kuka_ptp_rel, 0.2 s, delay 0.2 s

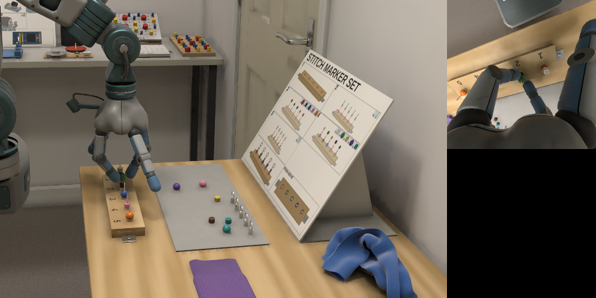R joints 73 -74 -7 135 0 52 -23, 361 -154 54, 0 0 -100, 92 40 0, 14, tips 0 -15 158, 121 0 141, 0 17 157, -121 0 141. Torso joints 468. Base. Camera 204 -1452 580, 26 90 -34, 97 -26 4

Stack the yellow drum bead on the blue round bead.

PTP_REL {A1 -1.61, A2 3.98, A3 4.15, A4 -6.66, A5 -0.14, A6 2.40, A7 -3.98}
GRIP(20.0)
SET_index({index_x 1.8, index_y 0.0, index_z -1.6})
SET_middle({middle_x 0.0, middle_y -1.5, middle_z -0.1})
SET_ring({ring_x -2.0, ring_y 0.0, ring_z -2.2})
